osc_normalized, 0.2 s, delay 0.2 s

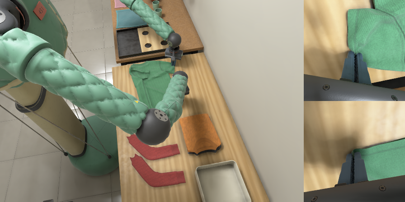R 689 -118 14, 0 0 -100, -99 -13 0, 3. L 726 190 14, 0 0 -100, -87 48 0, 3. Base. Camera 486 -799 1073, 3 56 -83, 99 -16 -6

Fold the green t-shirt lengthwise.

[-0.002, -0.002, 0.003, 0.000, 0.000, 0.000, 0.92, -0.002, 0.002, 0.012, -0.004, -0.004, 0.007, 0.99, 0.000, 0.000, 0.000]
